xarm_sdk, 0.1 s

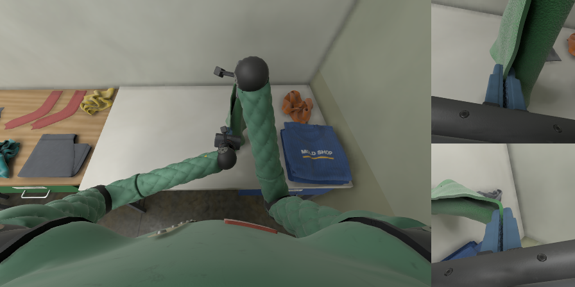R 664 -91 1239, 71 0 -70, 70 0 71, 3. L 622 -64 997, 92 -13 -38, -14 -99 0, 3. Base. Head 0 58. Camera 130 1 1675, 52 0 -85, 0 -100 0
right.set_servo_cartesian([664.1, -91.0, 1238.9, 134.8, -0.1, 89.8])
right.set_gripper_position(21)
left.set_servo_cartesian([622.4, -64.4, 997.4, 179.7, -68.0, -7.9])
left.set_gripper_position(26)
base.move(0.0, 0.0, 0.0)
head.move(0.0, 58.0)

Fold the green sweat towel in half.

right.set_servo_cartesian([664.1, -91.1, 1238.9, 134.8, 0.0, 89.8])
right.set_gripper_position(0)
left.set_servo_cartesian([622.4, -64.4, 997.3, 180.1, -68.1, -8.2])
left.set_gripper_position(37)
base.move(-0.1, -0.2, 0.0)
head.move(0.1, 58.0)
